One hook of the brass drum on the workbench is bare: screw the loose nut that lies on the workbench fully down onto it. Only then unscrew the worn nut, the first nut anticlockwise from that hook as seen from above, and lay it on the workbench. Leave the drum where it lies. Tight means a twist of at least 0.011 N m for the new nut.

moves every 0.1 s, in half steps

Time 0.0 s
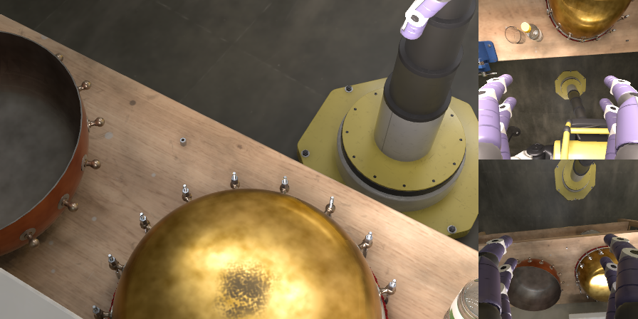C561 R483682455500600500581500441202t529383735i529616735m471616735r471384735e441620563 L580676384500600500419500558202t529617735i529383735m471383735r471617735e695615382

Rt500501500i500499500m500499500r500501500
R500502497t500512500i500488500m500488500r500512500 L501500499
R499506493500498500500 L504500499
R496510487500496500500t500510499i500489499m500489499r500511499 L513500496
R494514486500494500500t500506499i500490499m500490499r500510499 L518500493
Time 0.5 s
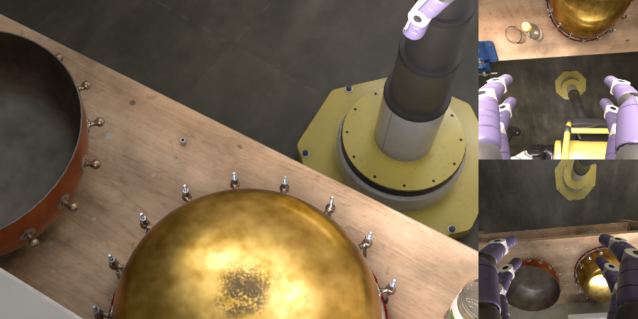C561 R483683453500600500582500443182t529396735i529604735m471604735r471396735e441621562 L581676383500600500419500558202t529617735i529383735m471383735r471617735e696616382

R496514484500494500500t500505500i500489500m500489500r500511500 L525500491
R496516484500494500500t500506500i500488500m500488500r500512500 L532500487
R497516483500494500500t500508500i500488500m500488500r500512500 L538500484
R496516482500494500500t500508500i500488500m500488500r500512500 L542500483e537512500
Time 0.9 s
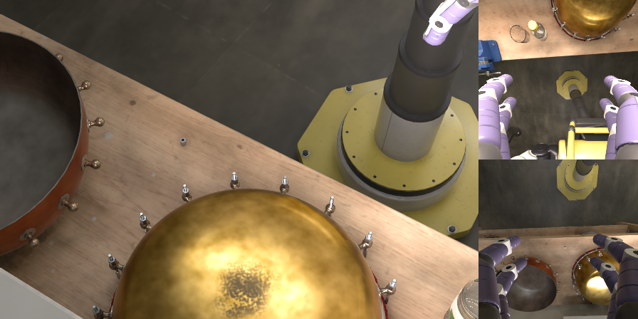C561 R482687450500600500585500447160t529404734i529589734m471589734r471411734e440623558 L587676381500600500419500559202t529617735i529383735m471383735r471617735e703618380

R494518480499494501500t500508500i500488500m500488500r500512500 L545500483e538510501
R494520480499494501500t500508500i500488500m500488500r500512500 L545500483e538514498
R496520479500492500500t500509500i500488500m500488500r500512500 L544500481e535516498
R494522477500492500500t500510500i500488500m500488500r500512500 L544500481e535516498
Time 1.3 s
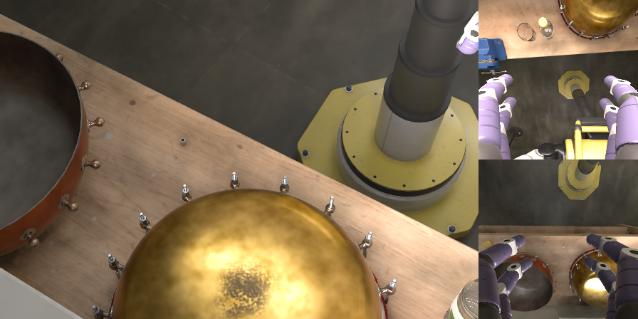C561 R481691446500600501587500451134t529415734i529575734m471575734r471425734e439624554 L597676377499600500419499559202t529617735i529383735m471383735r471617735e712622380

R493522479499492501500t500510500i500488500m500488500r500512500 L541500484e530514498
R494522480499492501500t500510500i500488500m500488500r500512500 L538500487e528514500
R496522482497494500500t500510500i500488500m500488500r500512500 L532500487e523512500
R494522480499494499500t500510500i500488500m500488500r500512500 L525500488
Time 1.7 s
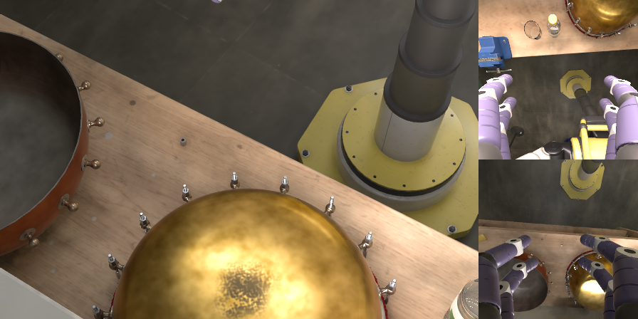C561 R480696441500600500590500456107t529428734i529560734m471560734r471440734e438626550 L605676374499600500419499559202t529617735i529383735m471383735r471617735e719625380

R493522482500492500500t500512500i500488500m500488500r500512500e497504486 L518500493
R493524482499492501500t500512500i500488500m500488500r500512500e500504486 L513500496
R496524482499492501500t500512500i500488500m500488500r500512500e497508486 L508498497
R494526483499492501500t500512500i500488500m500488500r500512500e494512486
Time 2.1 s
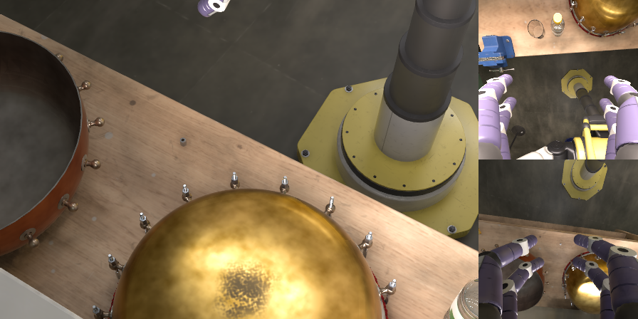C561 R478701437500600501593500462078t529443734i529546735m471546735r471454735e437628547 L609676373499600500419499559202t529617735i529383735m471383735r471617735e721627380

R494524483500494500500t500512500i500488500m500488500r500512500e496510487
R496524484500494500500t500512500i500488500m500488500r500512500e494510489
R494526483497492500500t500512500i500488500m500488500r500512500e494512489
R494526483497492500500t500512500i500488500m500488500r500512500
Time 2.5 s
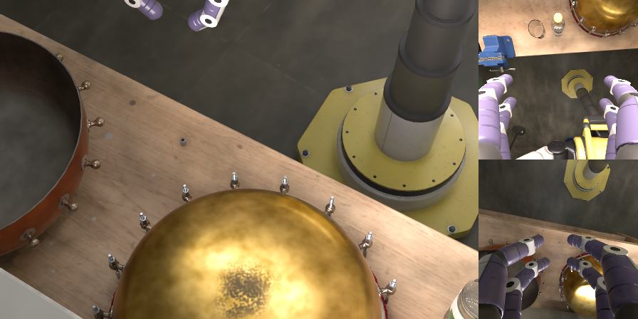C561 R477706433500600500595500467048t529458734i529531735m471531735r471469735e436630544 L608676372500600500419500559202t529617735i529383735m471383735r471617735e721626380

R494526486500492500500t500512500i500495500m500495500r500505500
R496526487500492500500t500512500i500495500m500495500r500505500
R496528487499492501500t500511500
R494528486499494501500t500505498i500488497m500488497r500512497
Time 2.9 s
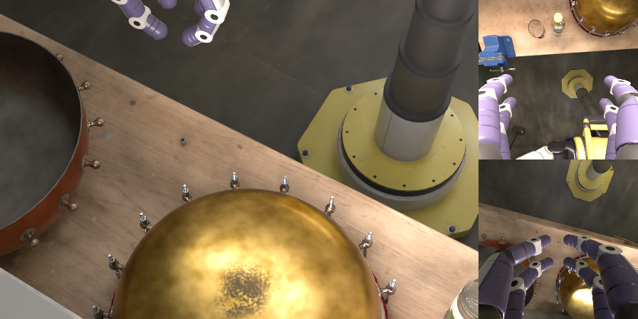C561 R476712430500600501596500473025t529473734i529524735m471524735r471476735e435634540 L608676372500600500419500558202t529617735i529383735m471383735r471617735e721627380

R496528487500494500500t500504500i500499500m500499500r500501500e496508490
R496528487499492499500t500506498i500491497m500491497r500509497
R496528487497492500500t500513496i500485494m500485494r500515494
R496528490499492501500t500499501i500504501m500504501r500496501
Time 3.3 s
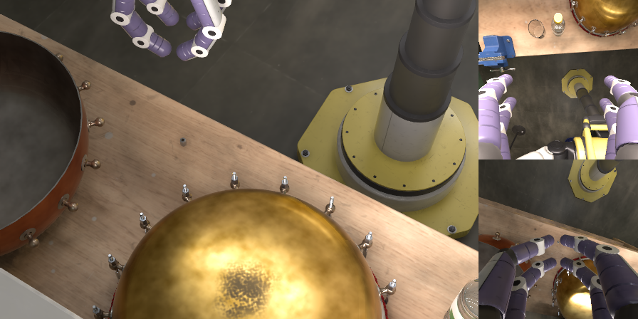C561 R475718428500600500598500479006t529482732i529513731m471513731r471487731e433636538 L608676372500600500419500558202t529617735i529383735m471383735r471617735e721626380

R498528490500492500500
R497528489500492500500
R496528490499492501500t500498501e497508494
R496530493499494501500e497508497
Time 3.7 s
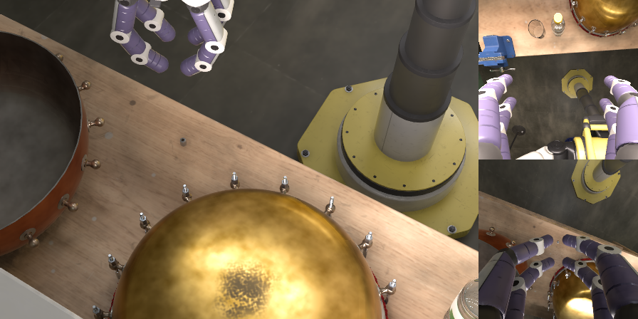C561 R474724425500600501599500485019t529477735i529522734m471522734r471478734e432639535 L608676372500600500419500558202t529617735i529383735m471383735r471617735e721626380

R497530494500494500500e494512494
R497530492499492499500e491514494
R497528492499492499500
R497530494499492501500
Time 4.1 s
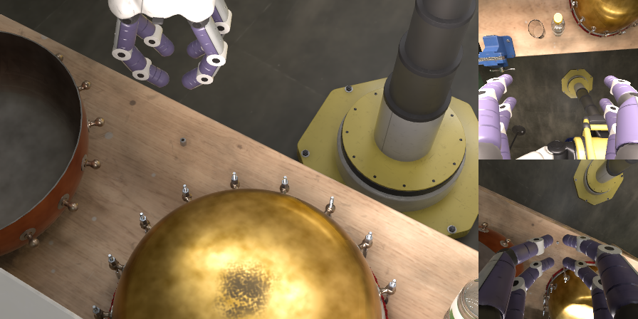C561 R473731424500600501600500490020t529477735i529522734m471522734r471478734e431642534 L608676372500600500419500558202t529617735i529383735m471383735r471617735e721626380

R496530496499492501500
R496530496500494500500
R496530496500494500500
R499532496e496510496
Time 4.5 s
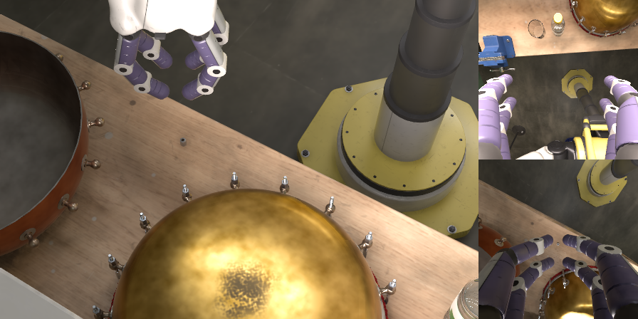C561 R472738423500600501600500496020t529477735i529522734m471522734r471478734e429646532 L608676373500600500419500559202t529617735i529383735m471383735r471617735e721626380

R501532496e497508497
R500532497e497508497
R499532499e494512497
R499530499e493512499
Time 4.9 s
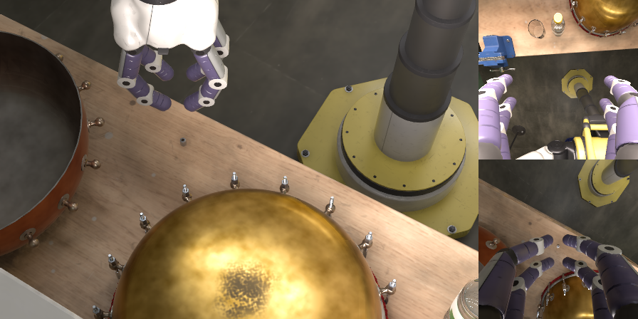C561 R472745422500600501600500496020t529477735i529522734m471522734r471478734e429648530 L608676372500600500419500558202t529617735i529383735m471383735r471617735e721627380

R500530500e493512499
R501530499e496510499
R501528499e496510499
R500526500e494510500
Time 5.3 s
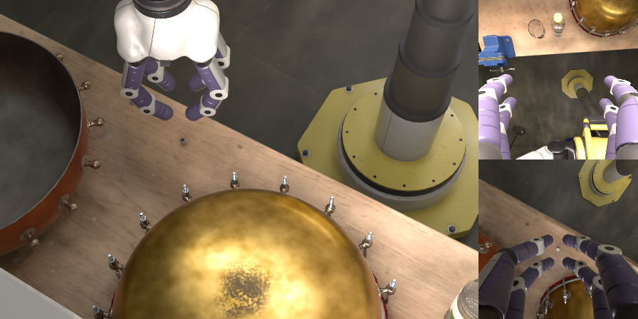C561 R473751422500600501600500496020t529477735i529522734m471522734r471478734e428650529 L608676372500600500419500558202t529617735i529383735m471383735r471617735e721627380

R499524501e494510500
R499524501e494510500
R500524500e496508499
R501522499e496508499
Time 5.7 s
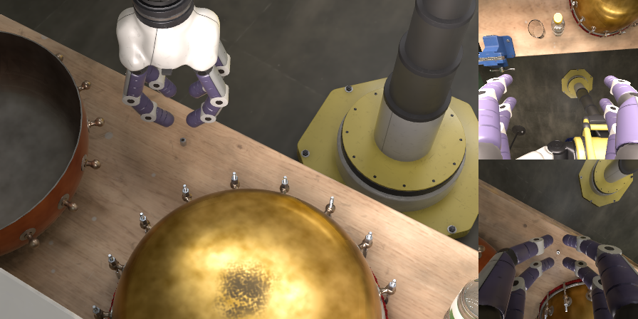C561 R472756422500600501600500496020t529477735i529522734m471522734r471478734e427652529 L608676372500600500419500559202t529617735i529383735m471383735r471617735e721626380

R500522500e496508499
R500520500
R500518500
R500518500
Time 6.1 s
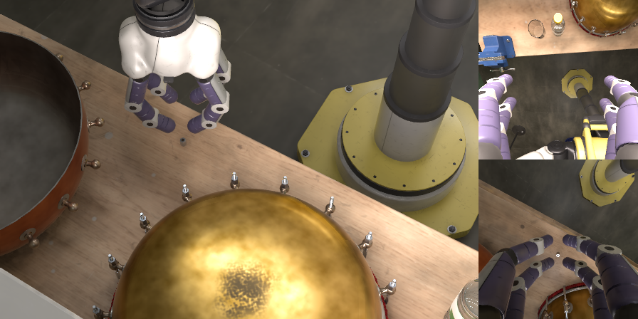C561 R472761422500600501600500496020t529477735i529522734m471522734r471478734e426654528 L608676372500600500419500558202t529617735i529383735m471383735r471617735e721626380

R500518500
R500516500
R500512500
hold
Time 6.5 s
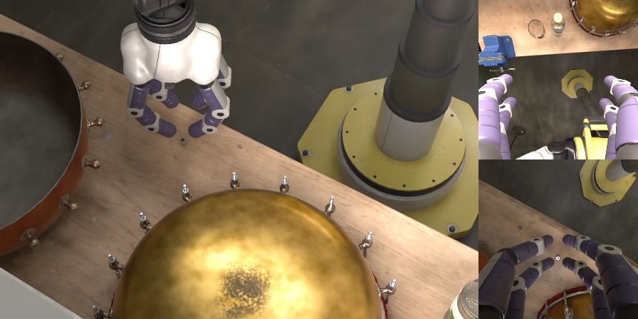C561 R472764422500600501600500496020t529477735i529522734m471522734r471478734e426656527 L608676372500600500419500558202t529617735i529383735m471383735r471617735e721626380

hold
R500502500
R499516496499498499500
R496532493e499512493
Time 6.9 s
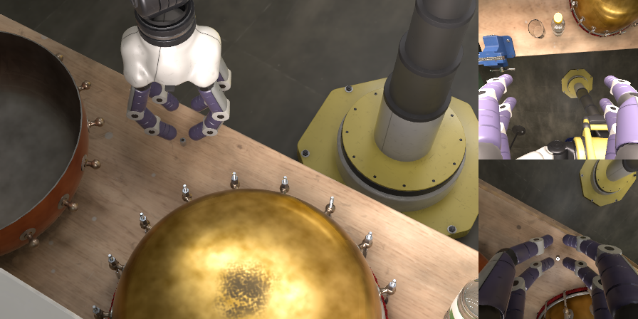C561 R472766421500600500600500497020t529477735i529522734m471522734r471478734e425657527 L608676373500600500419500558202t529617735i529383735m471383735r471617735e721626380

R496534493
R500526497
R501510499 L500500500
hold
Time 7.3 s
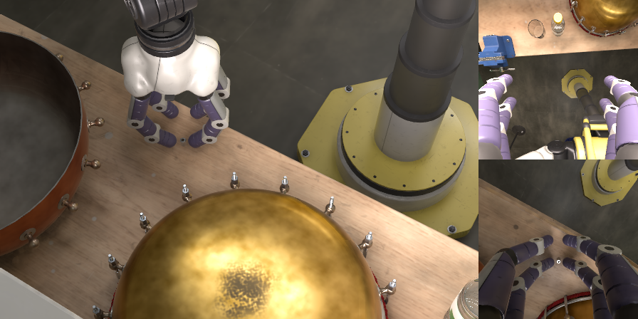C561 R472770421500600500600500497020t530477734i529522734m471522734r471478734e425658525 L608676373500600500419500559202t529617735i529383735m471383735r471617735e721627380

hold
R500502500
R500498503
hold
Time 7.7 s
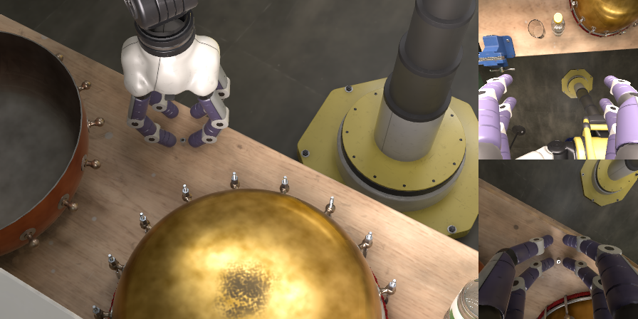C561 R472770421500600500600500497020t530477735i529522734m471522734r471478734e425658526 L608676372500600500419500558202t529617735i529383735m471383735r471617735e721627380

R501500501
hold
Rt500505500i500496500m500496500r500504500
hold
Rt500505500i500496500m500496500r500504500
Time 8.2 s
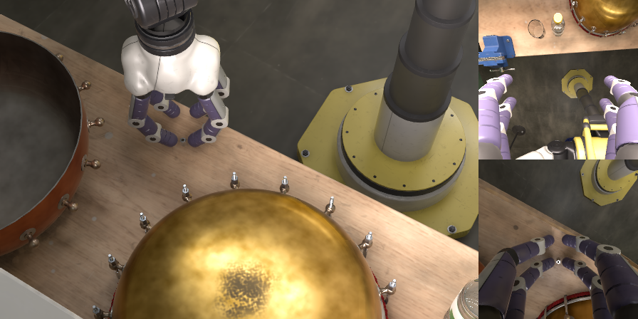C561 R472770421500600500600500497014t530481735i529520734m471520734r471480734e425659526 L608676372500600500419500559202t529617735i529383735m471383735r471617735e721627380

Rt500505500i500495500m500496500r500504500
Rt500505500m500496500r500504500
Rt500505500i500495500m500495500r500504500
Rt500505500i500495500m500500501r500500501
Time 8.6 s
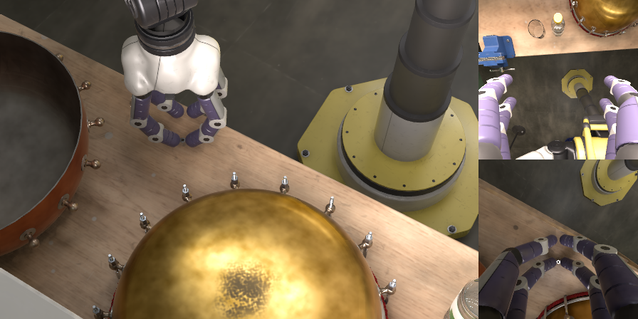C561 R472770421500600500600500497003t530487735i529515734m471517735r471483735e425659526 L608676372500600500419500559202t529617735i529383735m471383735r471617735e721627380

Rt500505500i500495500m500501500r500499500
Rt500503500i500495500
Rt500502499i500497499m500494498r500505498
Rt500504498i500494497m500490497r500509497
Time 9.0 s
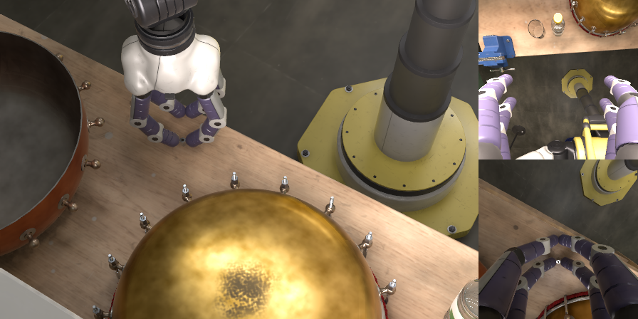C561 R472770421500600500600500497000t530490735i529512735m471517735r471483735e425659526 L608676372500600500419500559202t529617735i529383735m471383735r471617735e721627380

Rt500505497i500493496m500490497r500510497
Rt500505498
hold
R500486500
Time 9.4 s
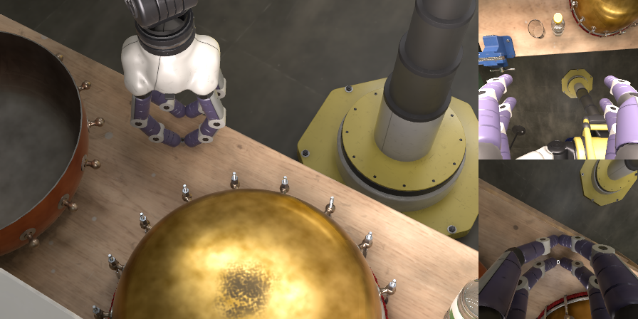C561 R472770421500600500600500497000t530490734i529512734m471515735r471484735e425659526 L608676372500600500419500559202t529617735i529383735m471383735r471617735e721627380

R500458500i500494498
R500430500e511466511
R500412500500502500500e516456513
R508404497501506501500t500502499i500496499m500494498r500506498e518456507
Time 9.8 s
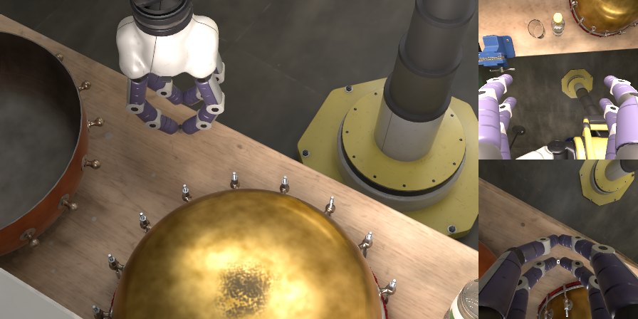C561 R472757421500600499600500496000t530490734i529512734m471515735r471484735e427653529 L608676372500600500419500559202t529617735i529383735m471383735r471617735e721626380

R520406491501510501500e524460496
R545426483503510500500i500497498e534460477
R572454472503510500500t500502499i500497498r500506498e543464456
R589480464501510501500e547472440
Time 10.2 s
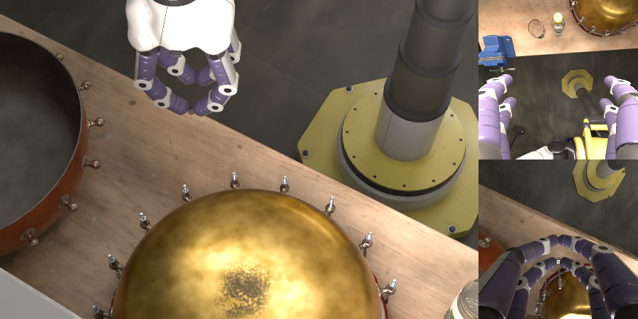C561 R481741418500600500599500489000t530490734i529512734m471516735r471484735e433644525 L608676373500600500419500559202t529617735i529383735m471383735r471617735e721626380

R597494461500510500500e550476434
R596498462500510500500e550480437
R596500462499510499500e552484439
R594502458499508499500e552488439
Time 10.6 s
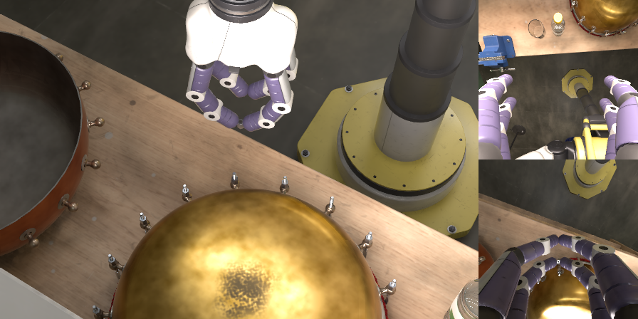C561 R501740410499600501598501481000t530490734i529512734m471515735r471484735e445639511 L608676373500600500419500559202t529617735i529383735m471383735r471617735e720626380

R593500454499510499500e556490437
R589500447499510499500i500497499e557494436
R583502441497510497500e559498437
R574502441497506497500e557502441
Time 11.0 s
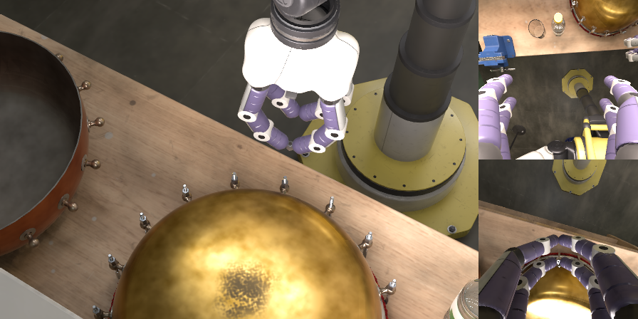C561 R520740399499600501596501474000t530490734i529512734m471515735r471484735e458638496 L608676372500600500419500558202t529617735i529383735m471383735r471617735e721626380

R569502444t500501499e553506449
R556502448496502499500e545510454
R543502450e538512461
R525504454t500502499e527512470
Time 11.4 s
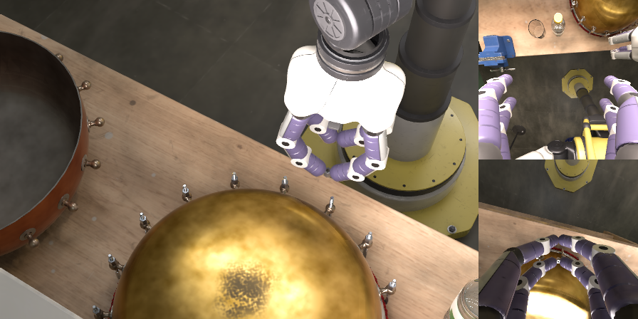C561 R533740387499600501596501472000t530490734i529512734m471515735r471484735e470640484 L608676372500600500419500559202t529617735i529383735m471383735r471617735e721626380

R507508462e514514480
R495506473e504510490
Re497504500
R497500497
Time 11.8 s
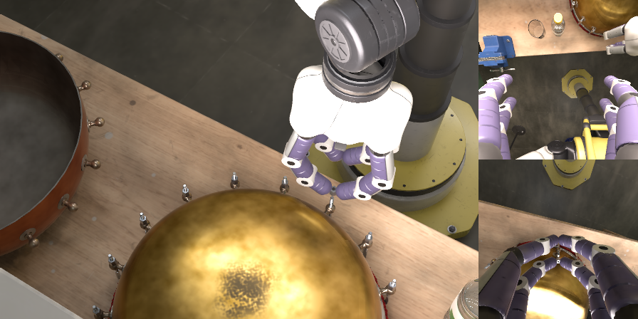C561 R534741381500600501596500472000t530490734i529512734m471515735r471484735e473642481 L608676372500600500419500559202t529617735i529383735m471383735r471617735e721627380

hold
hold
hold
R499508499
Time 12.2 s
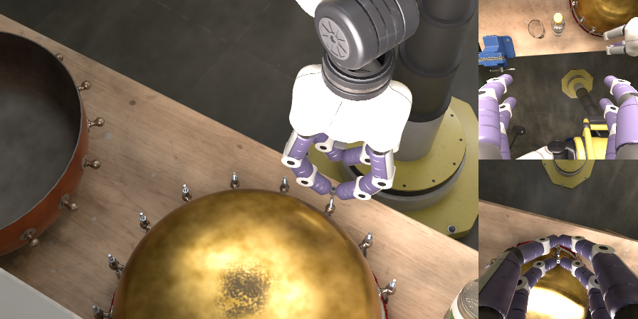C561 R534741381500600500596500472000t530490734i529512734m471515735r471484735e473642481 L608676372500600500419500558202t529617735i529383735m471383735r471617735e721627380

R499514499
R499516499
R500512500
R501508501
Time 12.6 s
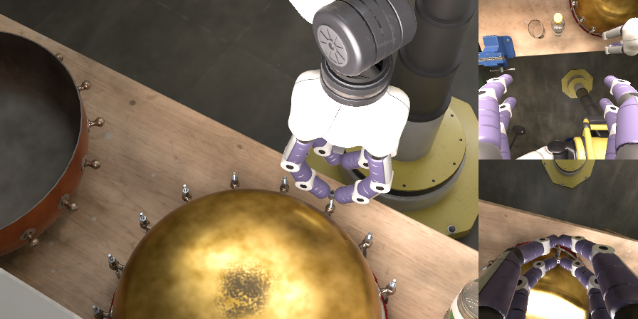C561 R533744381500600500596500472000t530490734i529512734m471515735r471484735e472643481 L608676372500600500419500558202t529617735i529383735m471383735r471617735e721627380

R500506500
R500506500
R500506500
hold
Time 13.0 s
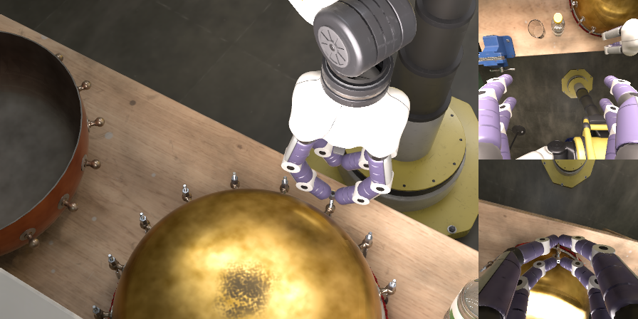C561 R534745381500600499596500472000t530490734i529512734m471516735r471485735e472644480 L608676373500600500419500559202t529617735i529383735m471383735r471617735e721627380

hold
R506506497501528499500e514488497
R511506494501556499500
R514504491501566501500e534478494
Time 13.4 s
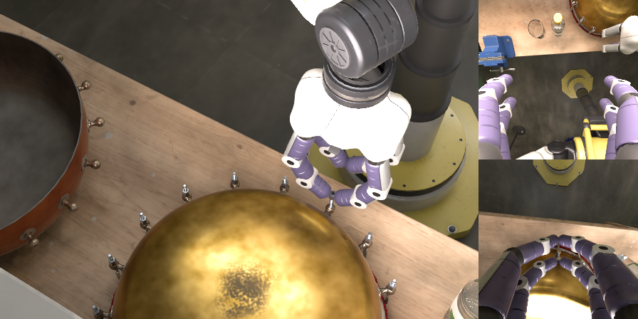C561 R535745381500600499588499453000t530490734i529512734m471516735r471485735e474641480 L608676373500600500419500558202t529617735i529383735m471383735r471617735e721626380

R513504490501566501500e537478494
R511504489500566500500e535478495
R511504489500562500500e531482497
R506498491499540499500e520488500
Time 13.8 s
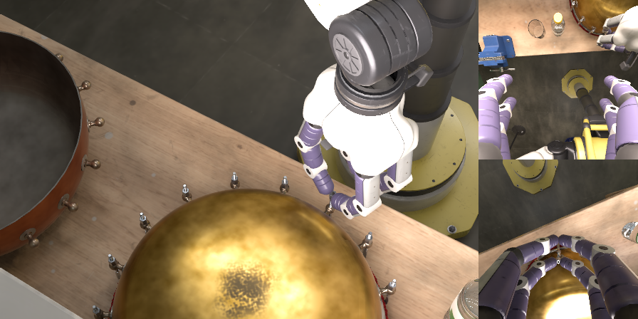C561 R538745378499600500555500417000t530490734i529512734m471516735r471484735e482636479 L608676373500600500419500559202t529617735i529383735m471383735r471617735e721626380

R503496497
R500496500
hold
R500498500
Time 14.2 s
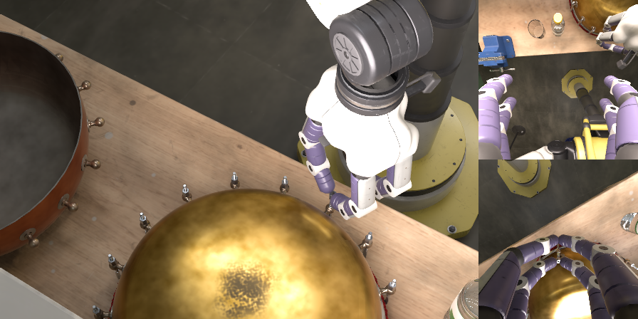C561 R538745378500600499550499413000t530490734i529512734m471516735r471484735e483636480 L608676372500600500419500559202t529617735i529383735m471383735r471617735e721627380

hold
Rm500494498
Rt500499499i500500499m500497498r500503498
Rt500492500i500506500m500503499r500497499
Rt500488501i500511501m500507500r500493500
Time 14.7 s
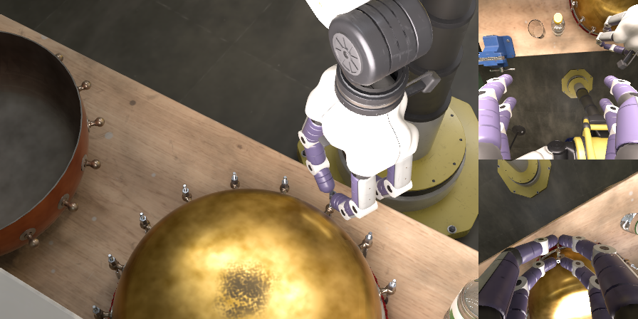C561 R538745378500600499550499413004t530485734i529515734m471517734r471483734e483636480 L608676372500600500419500558202t529617735i529383735m471383735r471617735e721627380

Ri500510501m500507500r500493500
hold
Rr500498500
hold
R499500501500496500500
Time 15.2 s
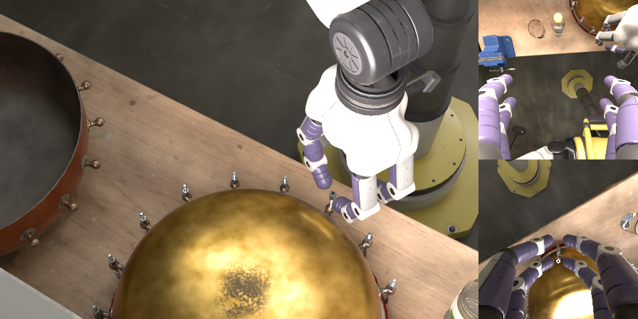C561 R538745378500600499550499413020t530477735i529523735m471523735r471477735e483636480 L608676372500600500419500558202t529617735i529383735m471383735r471617735e721627380

R496504504500480500500
R494508509501460501500e480516497
R493510510501452501500e476518499
R492510509500454500500t500501500i500499500m500499500r500501500e476518502
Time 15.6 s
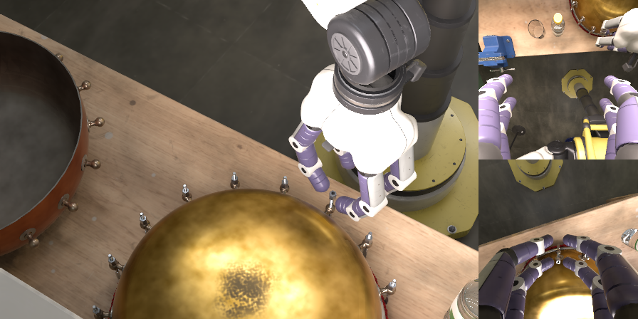C561 R537746379500600500570500429020t530477735i529523735m471523735r471477735e479638480 L608676372500600500419500559202t529617735i529383735m471383735r471617735e721626380

R494506506501470499500t500504498i500495498m500495498r500505498e484512502
Rt500503500i500497500m500497500r500503500
Rt500503499i500497499m500497499r500504499
Rt500504499i500494498m500494498r500506498
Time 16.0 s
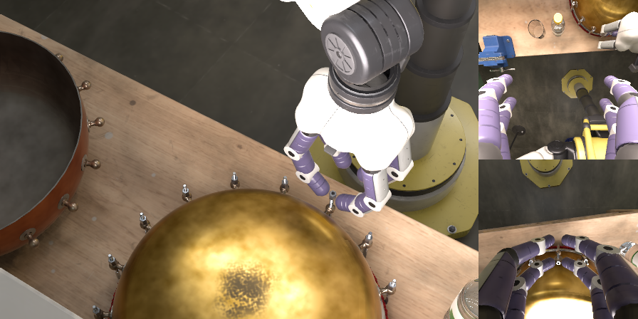C561 R536747380500600500579500439014t530481734i529520734m471520734r471480734e477640480 L608676372500600500419500558202t529617735i529383735m471383735r471617735e721626380

Rt500499500i500500501m500500501r500500501
Ri500501501m500501501
Rt500498501
Rr500499500
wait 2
